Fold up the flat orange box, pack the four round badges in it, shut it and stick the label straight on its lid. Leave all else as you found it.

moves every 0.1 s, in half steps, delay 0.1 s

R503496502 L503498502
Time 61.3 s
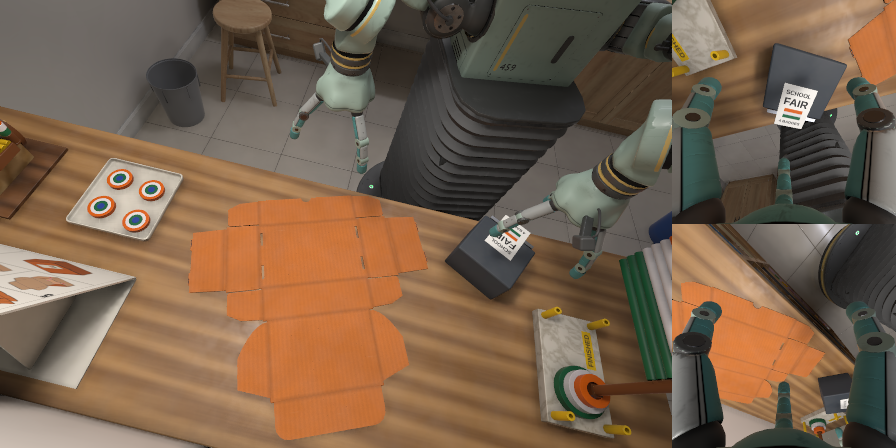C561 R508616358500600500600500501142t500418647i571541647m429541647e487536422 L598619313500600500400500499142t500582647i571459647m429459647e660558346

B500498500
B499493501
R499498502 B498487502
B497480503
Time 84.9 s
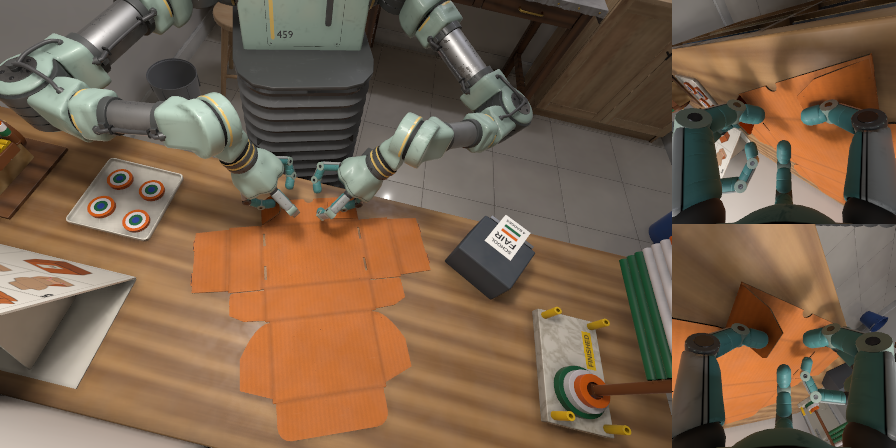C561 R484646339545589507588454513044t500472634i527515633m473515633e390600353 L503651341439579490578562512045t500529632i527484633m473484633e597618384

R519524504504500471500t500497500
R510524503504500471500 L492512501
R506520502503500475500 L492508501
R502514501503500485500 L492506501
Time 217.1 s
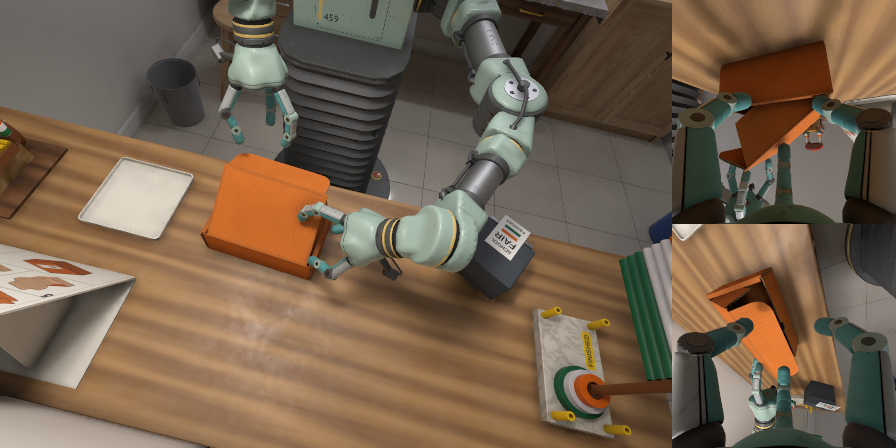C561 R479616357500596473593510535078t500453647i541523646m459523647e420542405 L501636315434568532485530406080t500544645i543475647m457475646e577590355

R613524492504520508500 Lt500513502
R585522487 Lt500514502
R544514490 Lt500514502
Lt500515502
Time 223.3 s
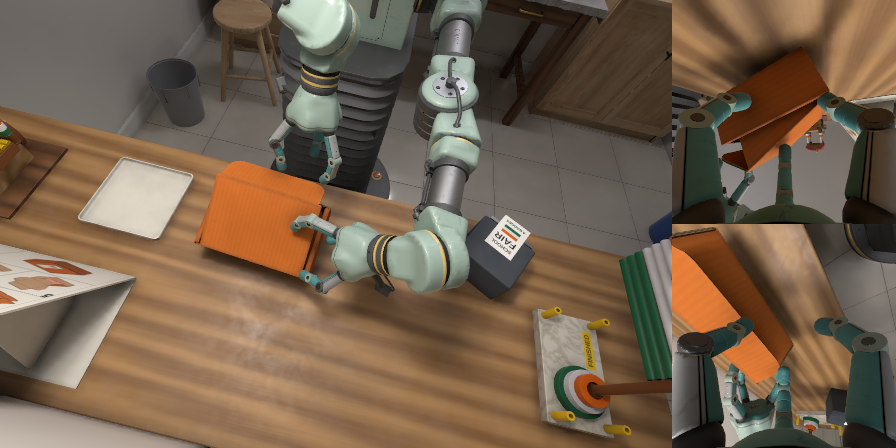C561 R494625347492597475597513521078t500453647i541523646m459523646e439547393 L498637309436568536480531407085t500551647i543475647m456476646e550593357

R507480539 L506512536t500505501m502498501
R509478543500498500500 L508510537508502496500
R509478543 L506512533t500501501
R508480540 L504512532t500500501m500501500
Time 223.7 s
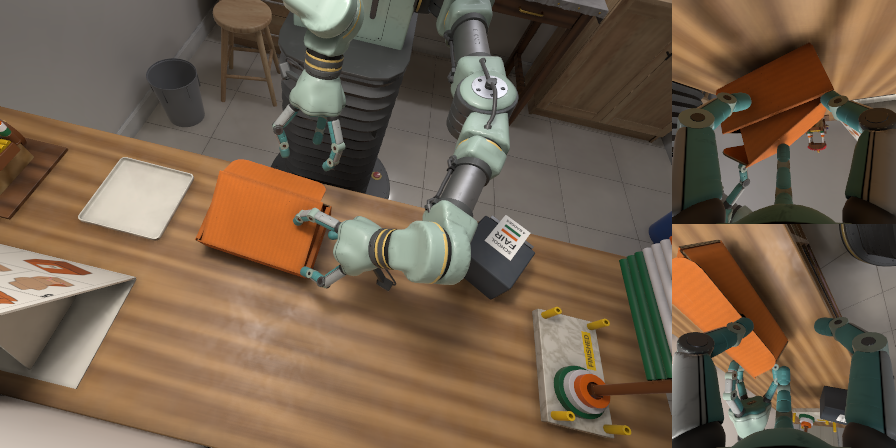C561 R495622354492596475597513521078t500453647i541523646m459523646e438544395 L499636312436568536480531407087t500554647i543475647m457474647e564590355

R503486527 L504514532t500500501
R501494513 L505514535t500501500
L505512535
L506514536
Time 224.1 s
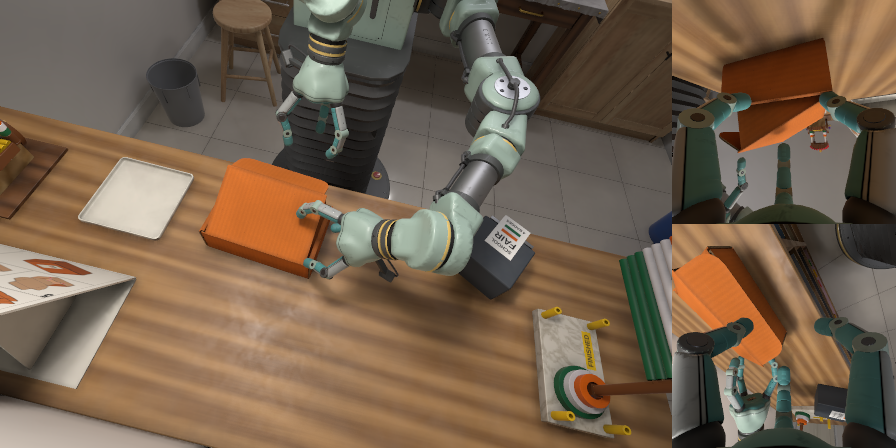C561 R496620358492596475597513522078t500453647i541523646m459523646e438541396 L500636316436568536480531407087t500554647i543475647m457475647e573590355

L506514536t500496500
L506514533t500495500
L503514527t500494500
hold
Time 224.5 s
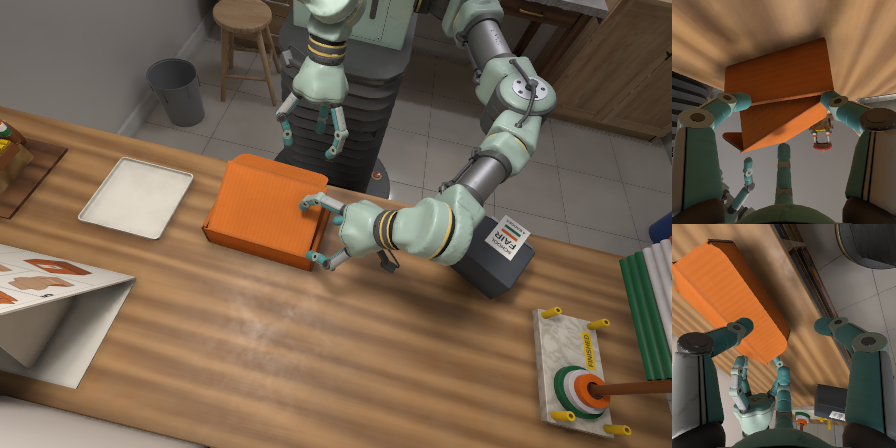C561 R496620358492597475597513522078t500453647i541523646m459523646e438541396 L501636320437568537480531407086t500554646i543475647m457475647e580589356

L501512513t500494501
hold
Lt500493500
Lt500494500
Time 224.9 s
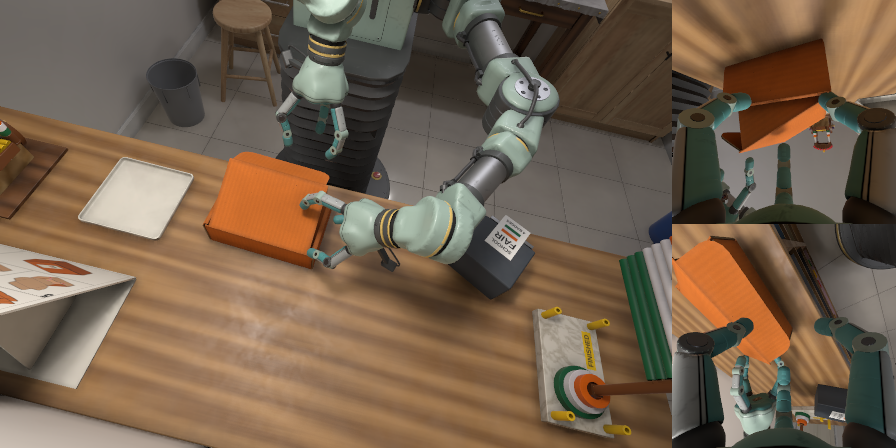C561 R496620358492597475597513522078t500453647i541523646m459523646e438541396 L502636320437568537480532407085t500552647i543475647m457475647e581589356

hold
R500498503
hold
hold
R499506502 L499502509
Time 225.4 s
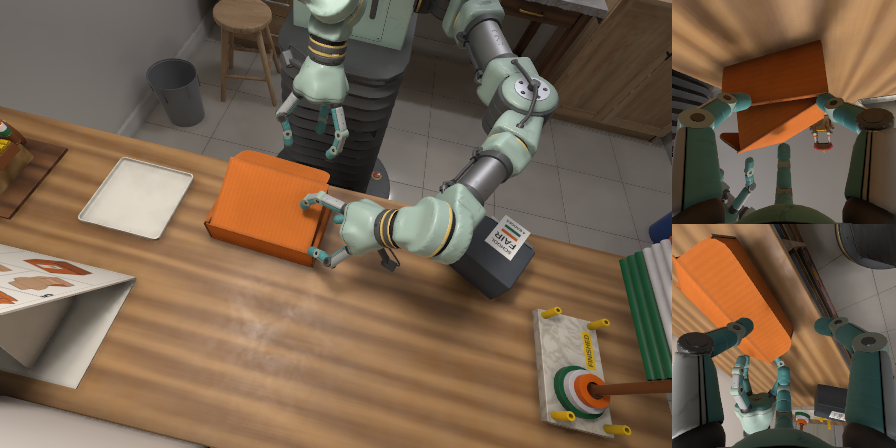C561 R496620358492597475597513522078t500453647i541523646m459523646e438541396 L502636320437568537480532407083t500549647i543475647m457475647e581589356

R499514502 L497494505
R497520500500498500500 L487492494502500494500
R496520502 L478494482495502494500t500499500
R494520501 L475500477490502493500t500501500
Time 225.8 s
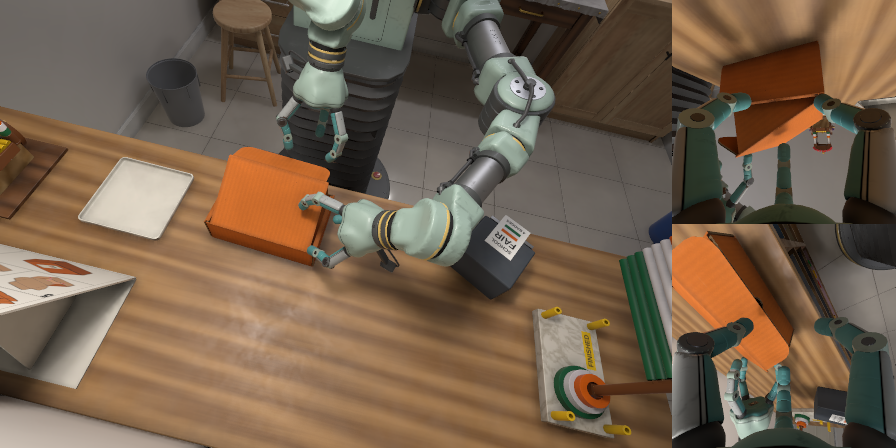C561 R496623358492597475597513522078t500453647i541523646m459523646e438543395 L501636319438569538481533408081t500546647i543475647m457475647e579589356

R494520501 L479508481492502494500t500503500
R494522501 L488516489495500497500t500503500
R496522502500498500500 L496522499t500503500
R497522500 L502520511
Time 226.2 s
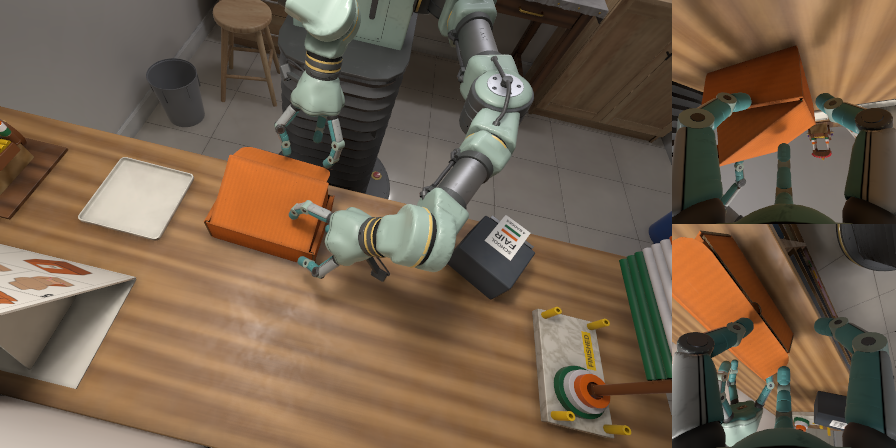C561 R495627358493597475597513523078t500453647i541523646m459523646e437545394 L497638315441572535481530407083t500549647i543475647m457475647e570588355

R497518500 L503512520
R499512502e498508496 L504504518
Re501504498
hold
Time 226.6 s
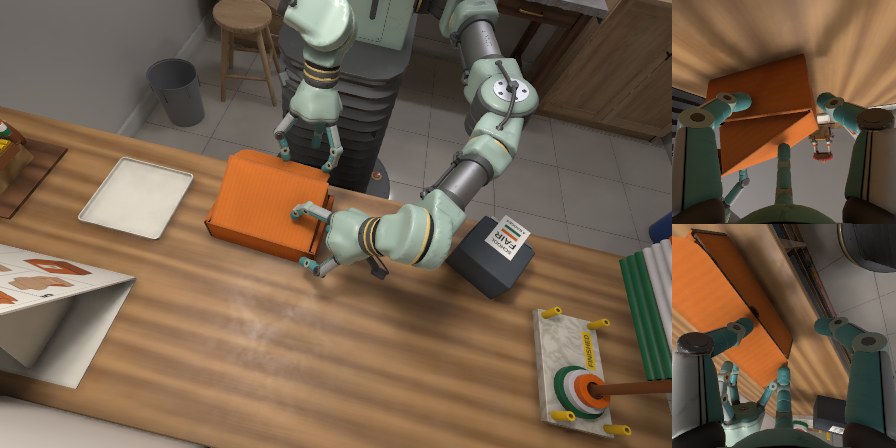C561 R495630358493597475596513524078t500453647i541523646m459523646e437547393 L498641317441573535481530406084t500550647i543475647m457475647e573590355

Rt500500499
hold
hold
Rm499500500
hold
L498496506
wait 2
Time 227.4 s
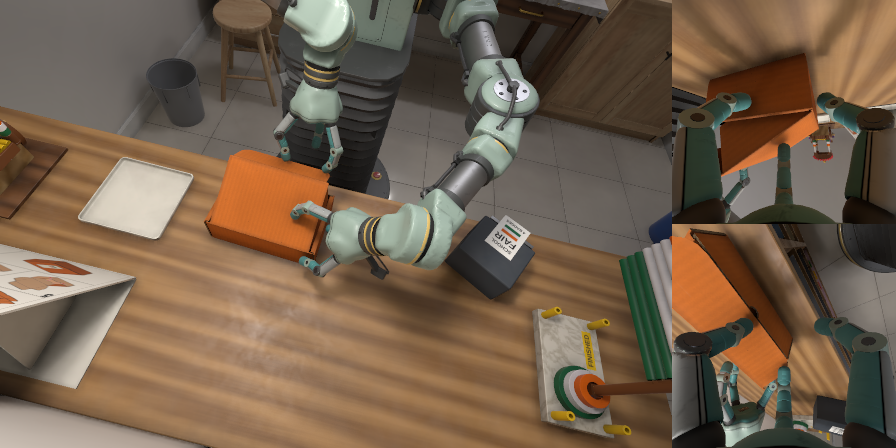C561 R495630358493597475596513524078t500453646i541523646m460524646e437547393 L498641318441572535481530406084t500550647i543475647m457475647e573590355

hold
R497502498 L500498507
R496506495 L500498510
R494514491 L500498510
R494520488
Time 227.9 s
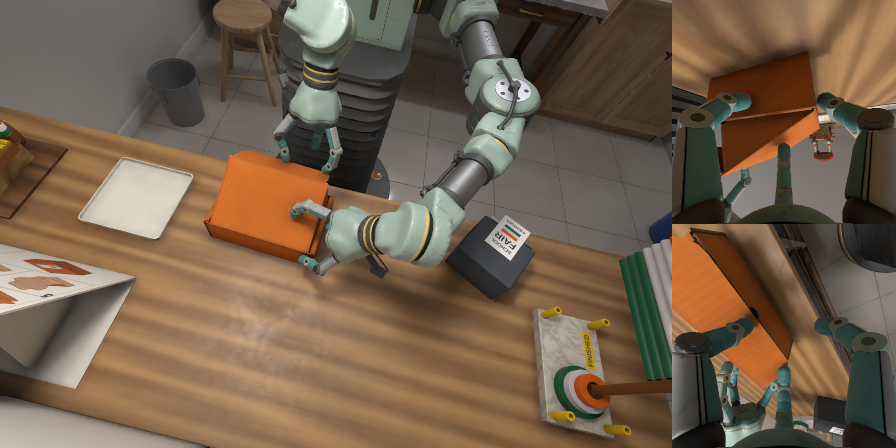C561 R495631357493597475596513523078t500453646i541523646m459524646e437547393 L498641318441572535481530406084t500550647i543475647m457475647e574590355

R493520483m499499501
R492518477t500500501 L500498507
R491514474 Lt500499500
R491512474
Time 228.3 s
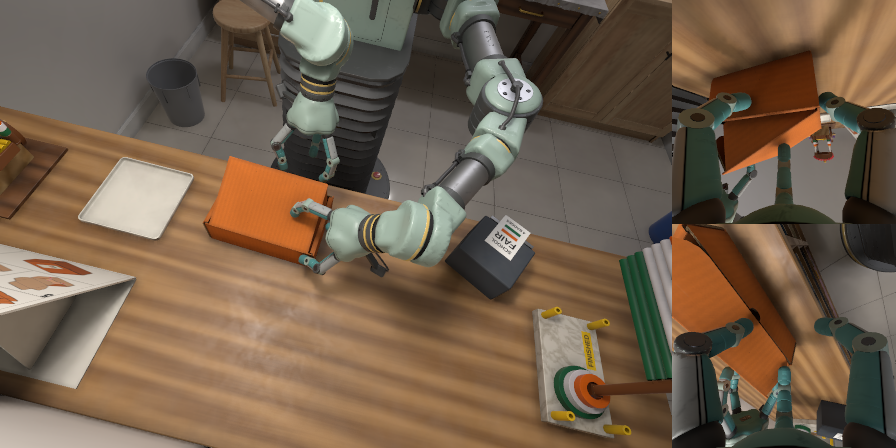C561 R493634354493597475596513523078t500453646i541523646m460524647e437550392 L498641319441572535481530406085t500551647i543475647m457475647e574590355

R493508478m498499500 L500498507t500497500
R496508485 L500498507498500499500
R500512497 L499500509492502494500
R501518506t500499500 L499502509484502491500t500495500
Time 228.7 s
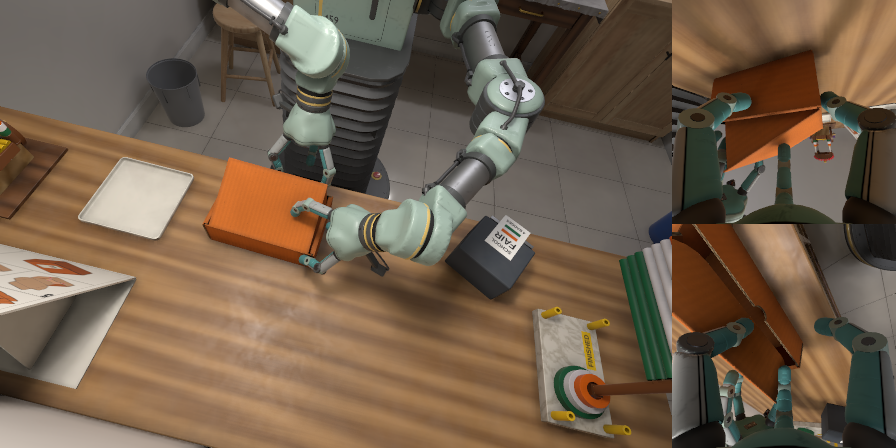C561 R492637350493597475596513524077t500453647i541523646m461524647e437553390 L498641319441573534481529406086t500553647i543475647m457475647e576590355

R504518512m496499500 L497506510476504488500t500494499
R502512514 L499506509475504490500
R502504511 L497504508481504492500t500493499
Rm495499499 Lm502499500
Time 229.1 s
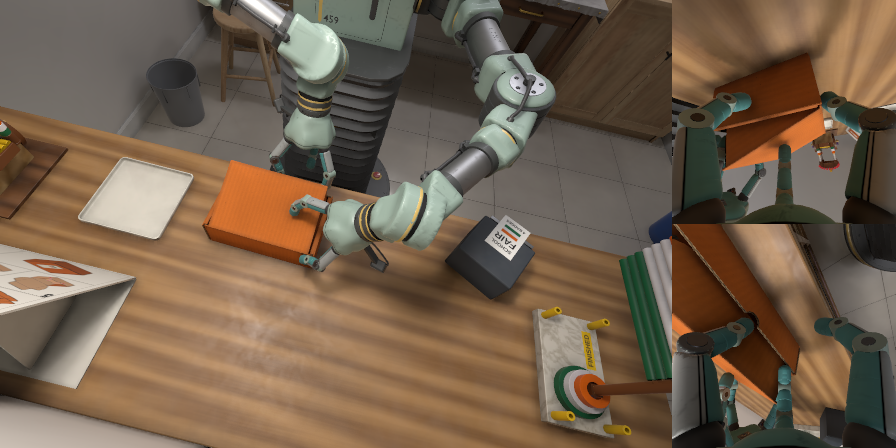C561 R493640352493597475596513524077t500453647i541523646m461524647e437554390 L498641319445580526481518404086t500552646i543475647m455475647e578587356

L498502506t500494500m503500500
R500496500
R500496500498500499500m494499500 Lm504500500
hold
Lm505500500
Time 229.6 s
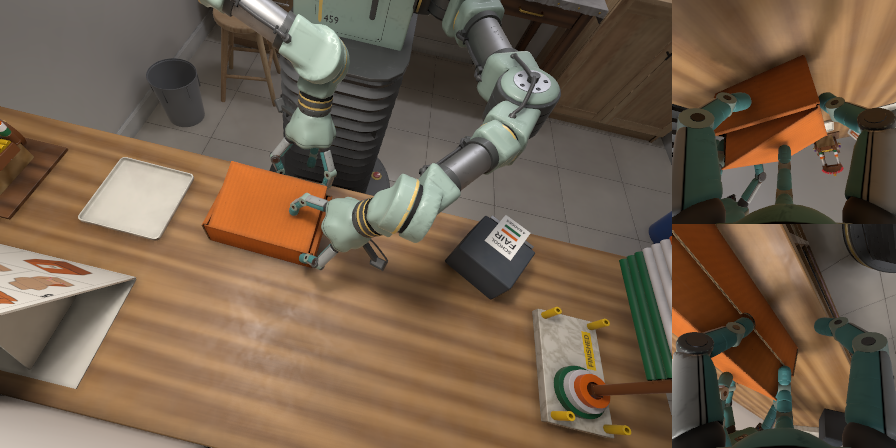C561 R493640352493597475596513524077t500453647i541523646m461524646e437555389 L498642319447581524480515403086t500550646i543475647m454475646e579586356

R500494503m493499500 L499502504500500497500
R504492512t500499499 L498502503497498493500m506501500
R506488526t500500499 L494502501492496487500
R507484535m495500501 L493504503487496481500t500495500
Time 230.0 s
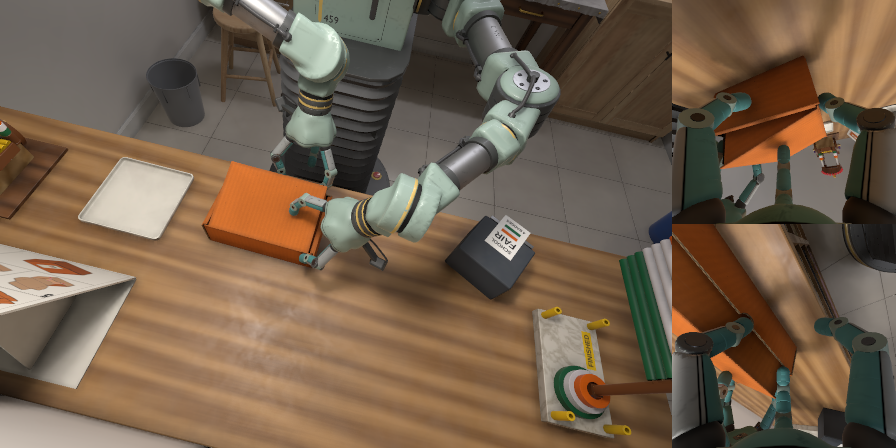C561 R493640353493597475596513524080t500452646i541523646m457523646e437554390 L498642319448582523481515403085t500550647i543475647m455473646e579586356

R505478535t500501500m501501500 L495504504484500474500
R495466531m504501500 L495504507484502471500t500498500m505503501
R483456527m505501500e482468522 L494504505482502470500m504504501
R468446521 L494504505485500472500t500499500
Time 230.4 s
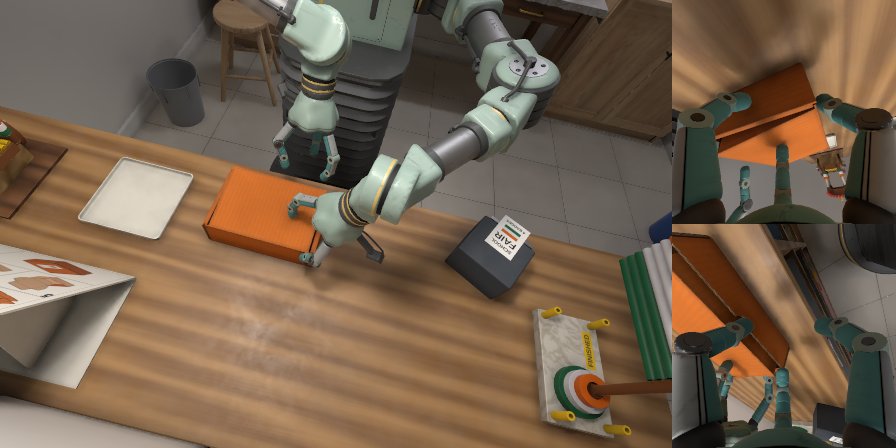C561 R494636359493596475596513524079t500453646i541523646m457524646e436551391 L497643319460591515483509402082t500547647i543475647m458473646e575581356

R458446517m502500500 L497504505487500474500m502504500
R467462511 L497502505490500476500t500500499m501504500
L498502503493500478500t500501500m501504500
Lm500504500
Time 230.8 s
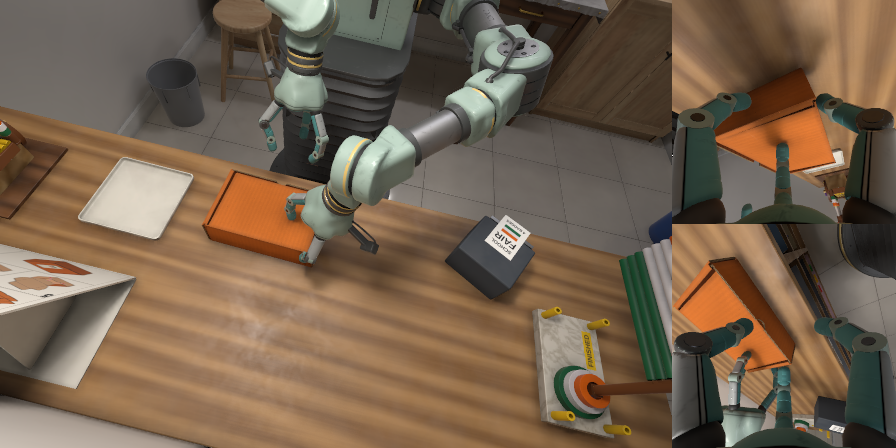C561 R488628362493596474596513524078t500453646i541523646m459524646e430545397 L497643319474596508484504401082t500549646i543475647m460474646e569575356

Lm499504501
L500506500498500496500m498504501
hold
R499498502 Lt500501500m498504501
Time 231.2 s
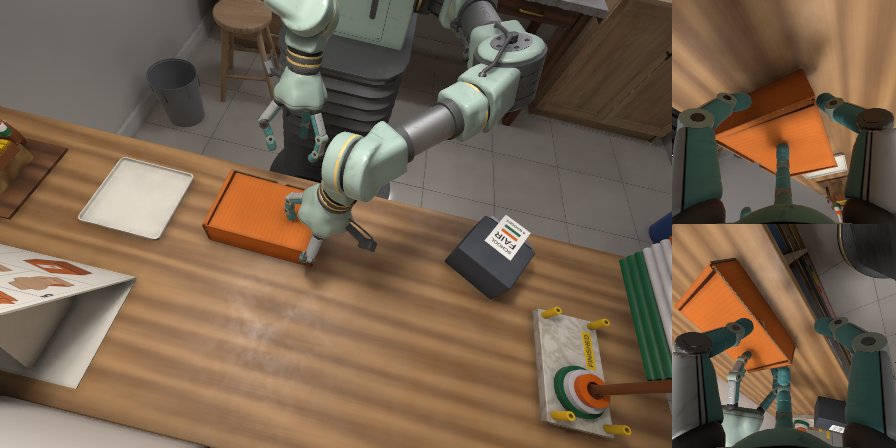C561 R488628362493597475596513524078t500453646i541523646m459524646e430545397 L497642319478597508484504401082t500549647i543475647m459474646e566574357

hold
Lm497504501
hold
R497498500 Lm496505501
hold
L499506502m496505501
Lm496504501
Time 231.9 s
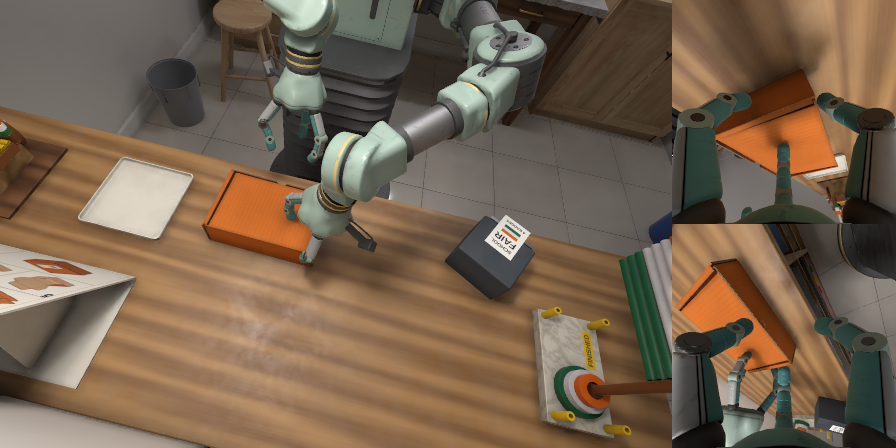C561 R487628362493597475596513524078t500453646i541523646m459524646e429545397 L497642319478597508484504401083t500550647i543475647m457476646e566574357

hold
hold
R474492471503476500500t500508495i493496494m507496495 L508472503497500498500t500492497i493504497m508504497
R447486440504452501500t500512491i489494490m510494491 L520440507493502500500t500488493i490506493m511504493
R425484420506436499500t500512489i488493488m511493488 L554432514484506501500t500488491i490506491m512503491
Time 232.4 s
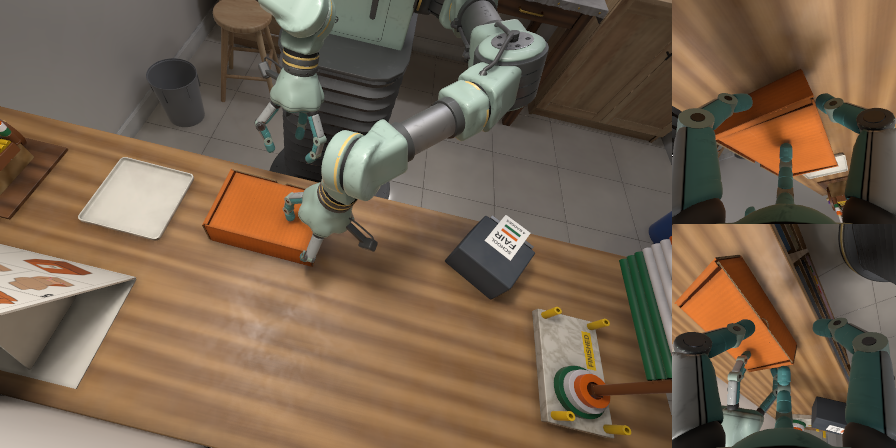C561 R485627359495597475594513531068t500458643i537521643m463521644e428545398 L498641319478597507484504401075t500546645i539477645m459479645e566573357

R423486418504432498500t500512491i490494491m510494490 L588452525478510504500t500488490i488507489m512505489
R425492420503432500500i491495496m510495495 L615476532475512504500t500489495i497502500m503501500
R429498417504430501500i491495498m509495498 L622486532474514506500t500494499i492505499m508505499
R429508417504430501500i495497499m505497499 L622490532474514506500t500503502i498501497m503501497e638488544
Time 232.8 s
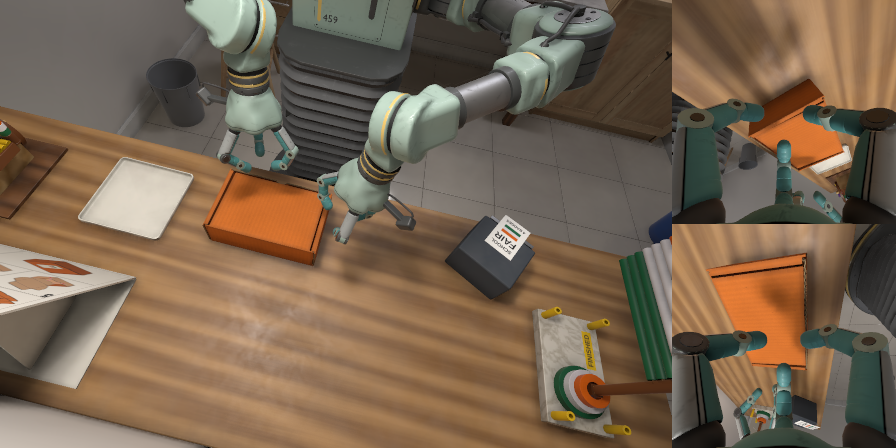C561 R471625343506598479573510568039t500472633i524513633m476514633e417550401 L513632323476597495478490403049t500530635i529483637m471483638e585565360

R427514416504430501500t500502500i496498500m505497500 L620490531474516506500t500499497i500500494m501500494
R424520417503432500500t500505500 L619490533474516506500t500502496i501499496m499499496
R430520423502436501500t500503500i499500500m500500499 L618490534474516506500t500498497i499501499m501501499
R453514449500454500500t500505498i496498497m504498497 L619490533474514506500t500498499i498501500
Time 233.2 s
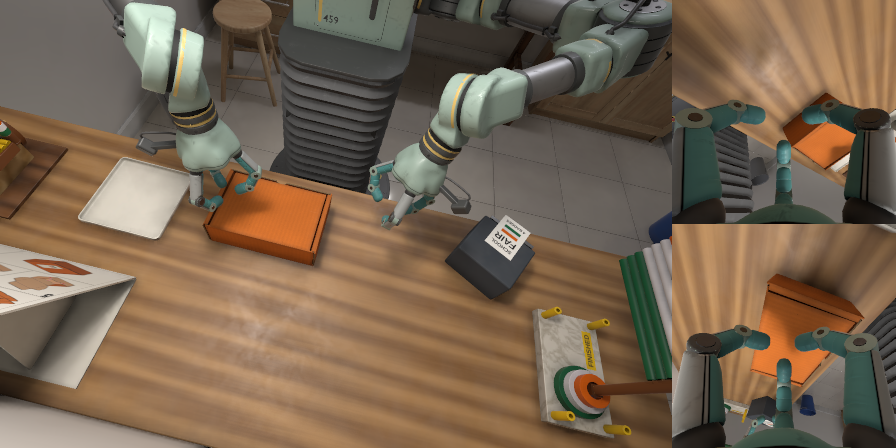C561 R458628328514598487538507592028t500476633i519511633m482511633e416559398 L535631328471594481469472409045t500531633i527485632m474484633e611563369

R479504478t500503500i499500500m501500500 L619490533474514506500t500498500i495503498m505503498
R495498497t500502499i496498498m504498499 L619490533474514506500t500494497i490506495m510506494
Rt500505497i491495496m508495496 L619490533474514506500t500499500i500500501m499500500
Rt500501500i501500501m499500501 L620492531474514506500i503498502m497498502
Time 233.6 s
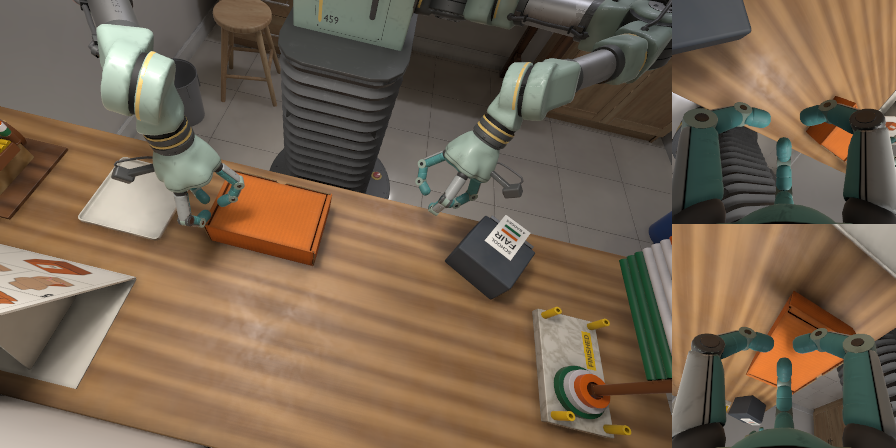C561 R453630323516598489524507597022t500479632i516509631m484509631e418563395 L557629333464588468463456418032t500526631i520489630m481489630e635569386

L620496528474514506500m495497503
Rt500498502 L620502521472514505500
L620510514472516505500t500501500
L620520504472516505500
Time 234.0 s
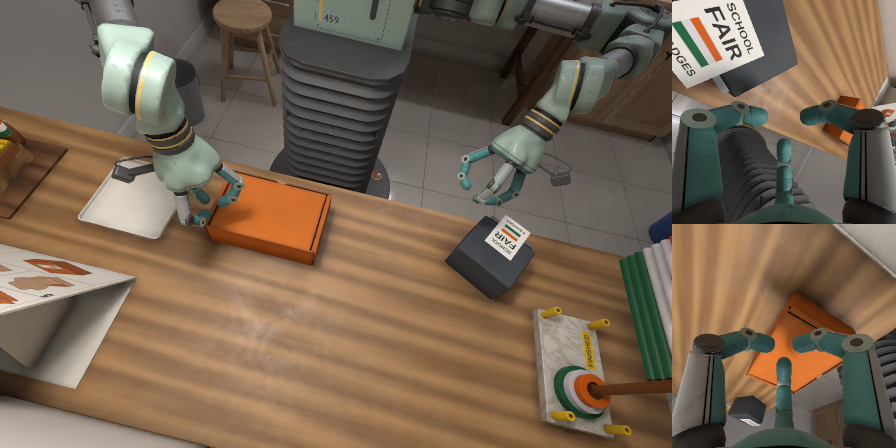C561 R453630323516598489524507597023t500480632i517510632m483510632e418563395 L580629337458580457458441431040t500528633i524486632m476486632e653582409

L617528497471516506500
L614534488471514506500e515554579
L608536486472514505500e510540561
L571524489480510503500e505526535
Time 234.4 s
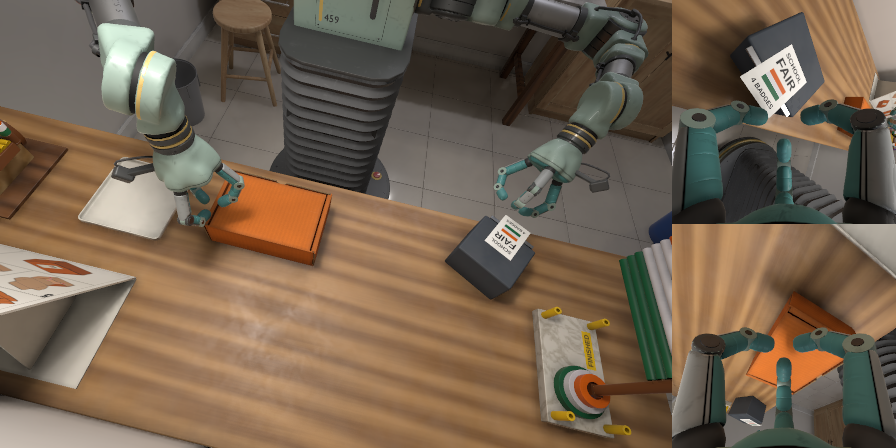C561 R453630323516598489524507597024t500480632i517510632m483510632e418563395 L601635335450569448456428447040t500528632i524486632m476486632e660594429

L534512497
hold
hold
hold
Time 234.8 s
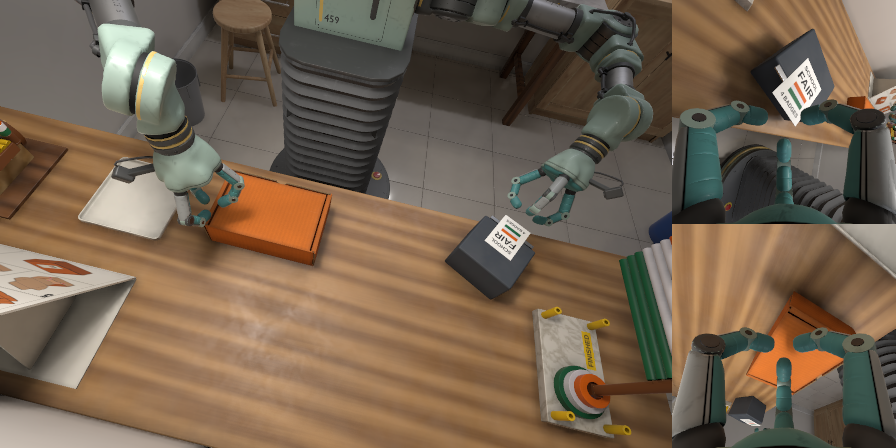C561 R453630323516598489524507597024t500480632i517510632m483510632e418563395 L608637334447565446455424453040t500528632i524486632m476486632e660598433

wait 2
L497496500
R499498504
hold
L498496503
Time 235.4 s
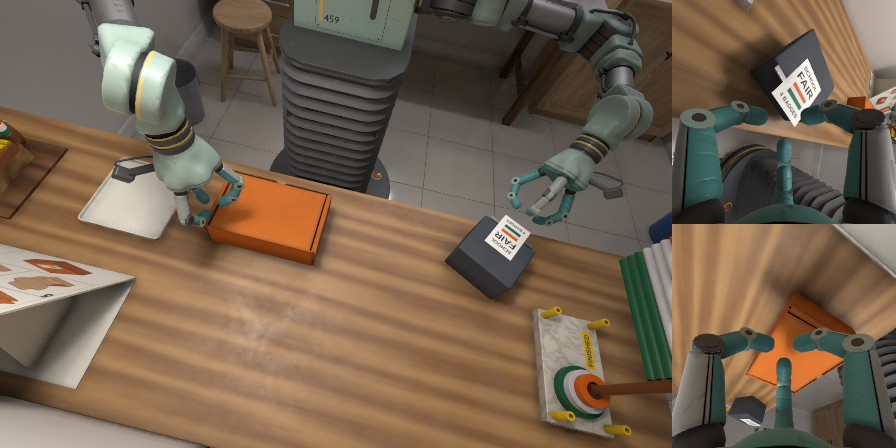C561 R453630323516598489524507597024t500480632i517510632m483510632e418563395 L608637334447565446455424453040t500528632i524486632m476486632e660597433

hold
hold
L491510491t500494500i496502500m504502500
L484520481500502500500
L477522477i496503500m504502500
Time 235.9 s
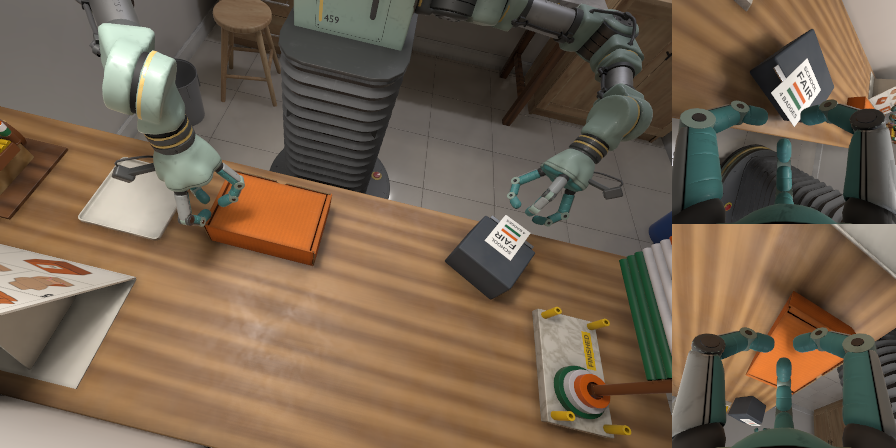C561 R453630323516598489524507597024t500480632i517510632m483510632e418563395 L607638333447565446455424453036t500525632i523487633m477487632e660596431

R499498502 L477512477t500499499i497502498m503502498
L477504481t500499500i499501500m501501500
L478500482t500499499i496502498m504503498
L485498490t500500501i500500501m500500501
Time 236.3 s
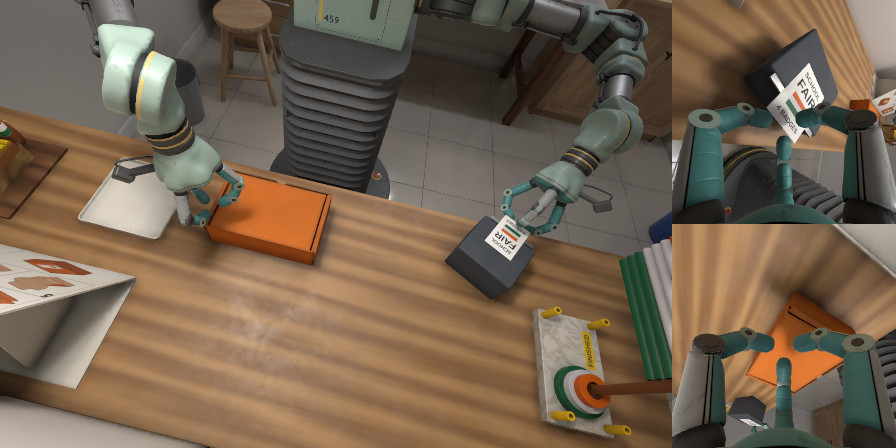C561 R453630323516598489524507597024t500480632i517510632m483510632e418563395 L603641328447566447454425453029t500522632i519489632m481489632e659593425

Lt500498499i496502498m504502498
Lt500501500i501499501m498499501
Lt500501500
Lt500501501
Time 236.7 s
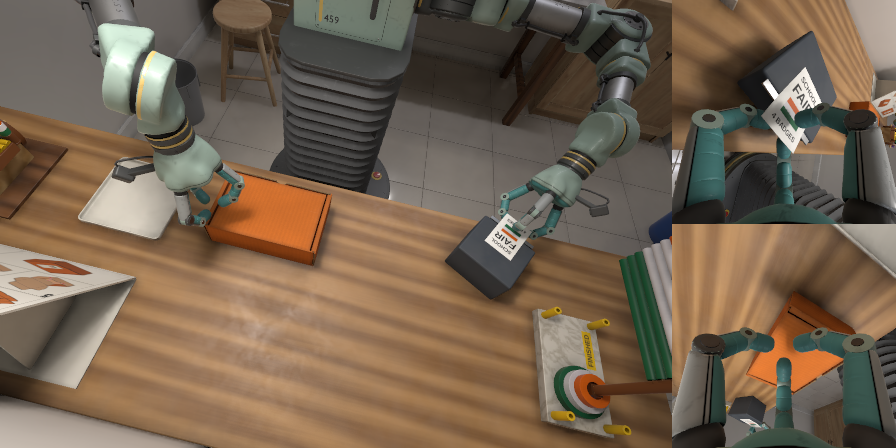C561 R453630323516598489524507597024t500480632i517510632m483510632e418563395 L602641327447566447454425453025t500521632i517490631m483490631e658592424

Lt500496501i497502501m503501501
Lt500495501m504502501
Lt500495500i496503500
Lt500496500i496503500m504503500
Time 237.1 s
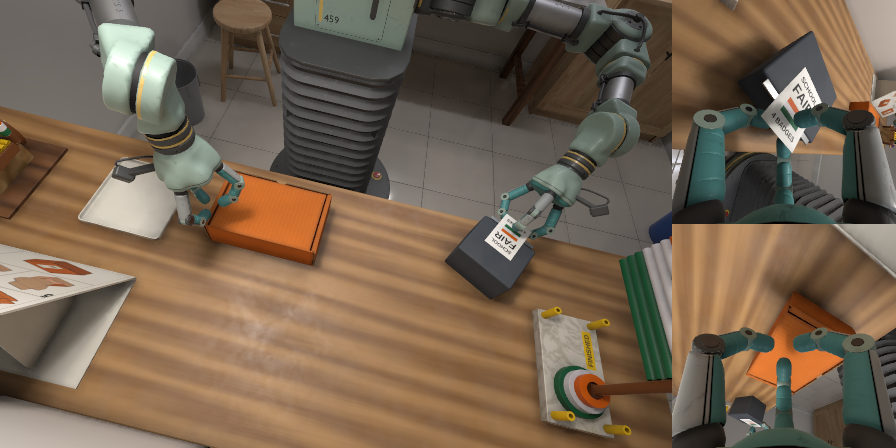C561 R453630323516598489524507597024t500480632i517510632m483510632e418563395 L602641327447566447454424453023t500519633i517490633m483490633e659592424

Lt500496500i496503500m505503500
Lt500496500i496502500m505503500
Lt500496500i495502500m505503500
Lt500496500i495502500m505503500
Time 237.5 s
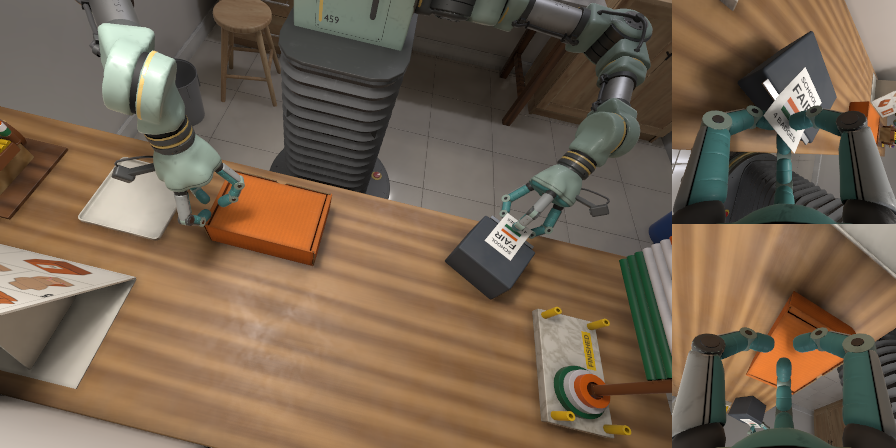C561 R453630323516598489524507597024t500480632i517510632m483510632e418563395 L602641327447566446454424453012t500514633i512493633m488493633e659593424

Lt500495500i495503500m505503500
Lt500500499i495503499m505503499
Lt500501499i495503499m505503499
Lt500496497i496502496m504503496
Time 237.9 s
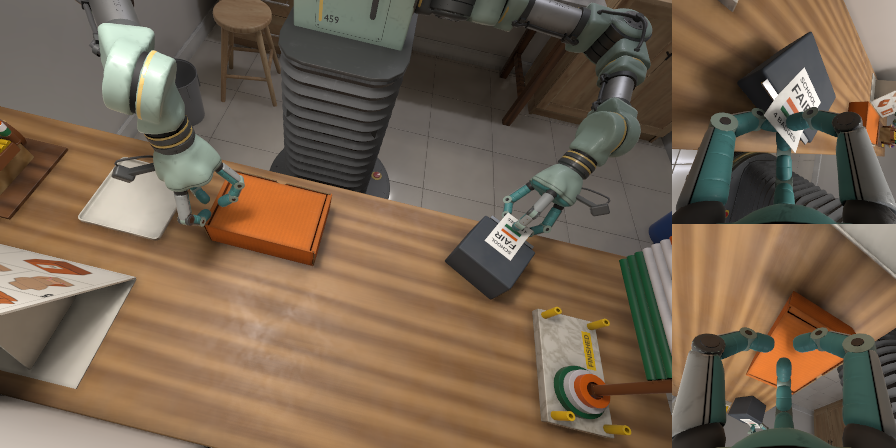C561 R453630323516598489524507597024t500480632i517510632m483510632e418563395 L602641327447565446454424453004t500512634i508495633m492496634e659593424

Lt500492496i493504494m507504493
Lt500490494i490505491m510505490
hold
hold
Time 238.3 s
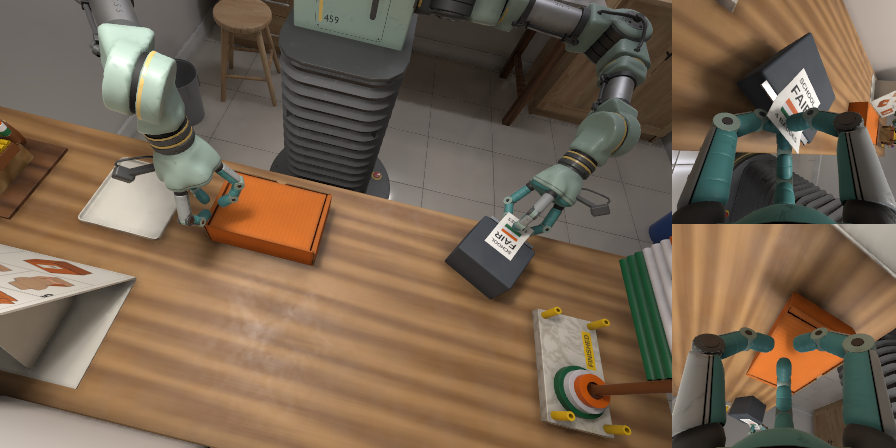C561 R453630323516598489524507597024t500480632i517510632m483510632e418563395 L602641327447565446454424453000t500511633i506497632m494497632e658592424

hold
hold
L500500507499500502500
L498496506497500500500
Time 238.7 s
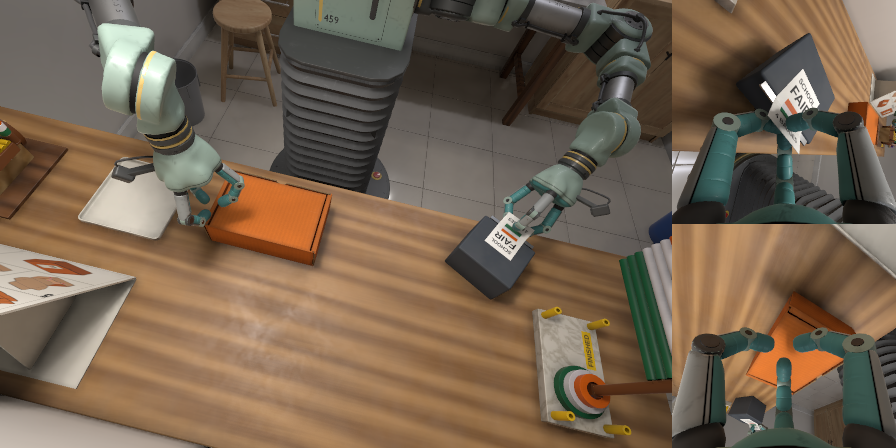C561 R453630323516598489524507597024t500480632i517510632m483510632e418563395 L602641326447565446454424454000t500511632i506497631m494498631e658592424

L498490506
L498480503
L494468501t500492495
L489460495
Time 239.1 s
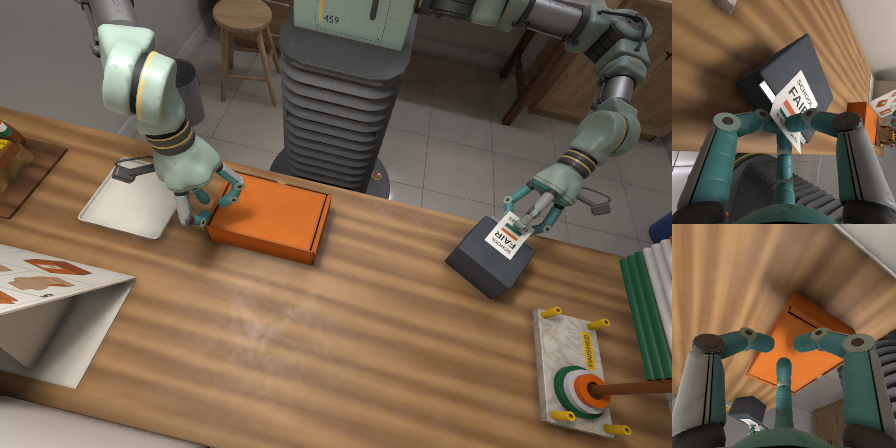C561 R454630323516598489524507597024t500480632i517510632m483510632e418563395 L602640327446565446455424454000t500510632i506497631m494497631e659593425

L485456490
L484454488i491505493
L486450488
L481452492
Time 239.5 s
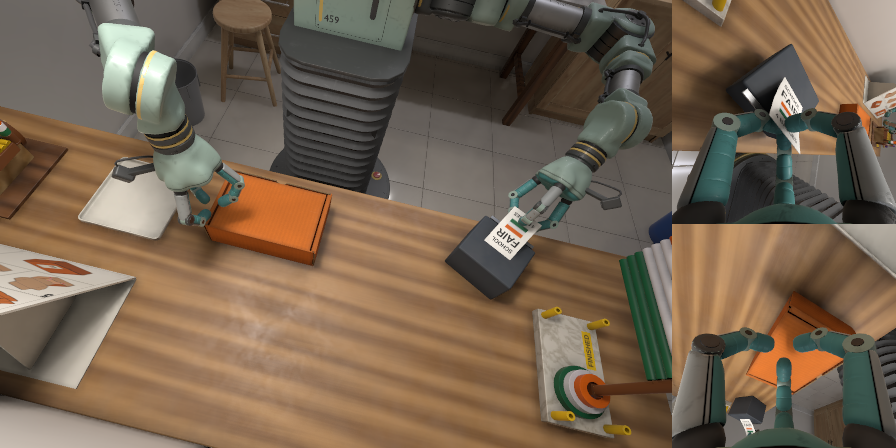C561 R453630323516598489524507597024t500480632i517510632m483510632e418563395 L600633325446564445455424454000t500510632i506497631m494497631e658591423

L454460499499496502500
L422470506499492502500
L399478512500488500500
L393480512500486500500
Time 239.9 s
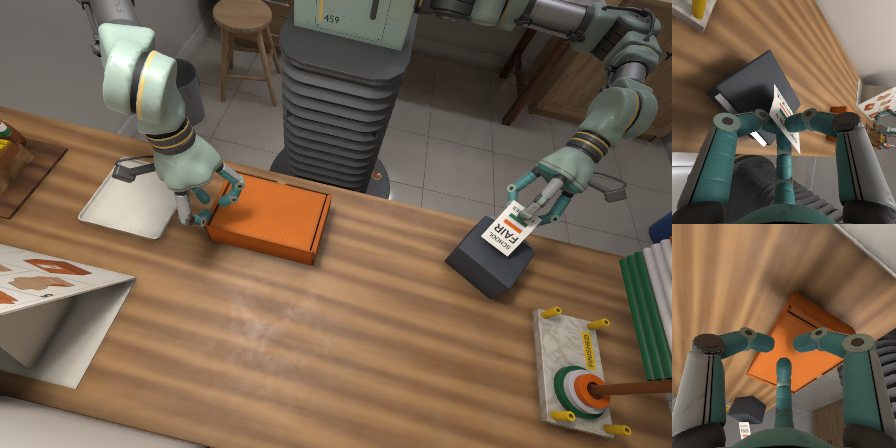C561 R454630323516598489524507597024t500480632i517510632m483510632e418563395 L590625324448564444456423453000t500510632i506497631m494497631e656587417

L390480513500486500500
L389482515499486502500
L385488514500486500500
L379492515499484502500
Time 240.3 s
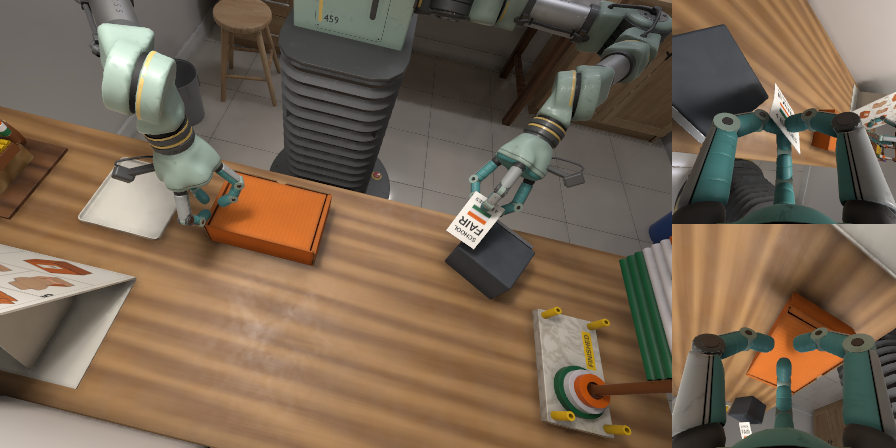C561 R453630323516598489524507597024t500480632i517510632m483510632e418563395 L573623326453564440460423450000t500510632i506497631m494497631e653583409

L373498513499484502500e421454387
L370500513499484502500
L369502512500484500500
L368504514500484500500
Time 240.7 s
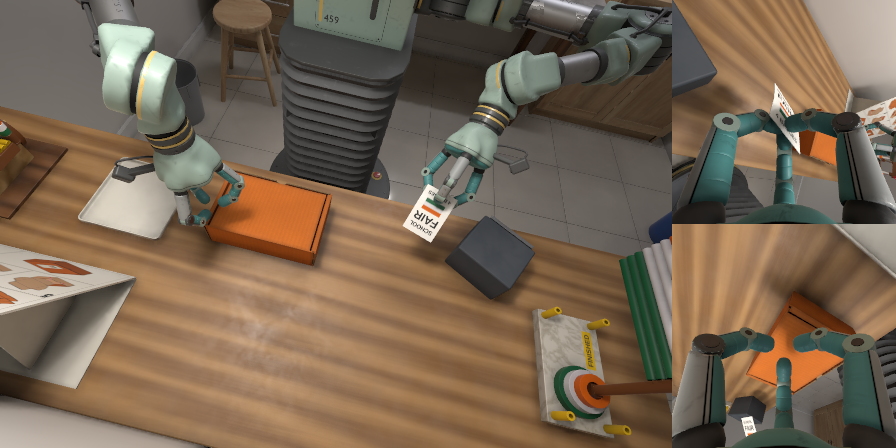C561 R453630323516598489524507597024t500480632i517510632m483510632e418563395 L550623328458564435465423447000t500510632i506497631m494497631e640575390

L368504514500482500500e355468387
L369504515499482502500e342468401
L369502515499484502500e335468418
L369504515500484500500
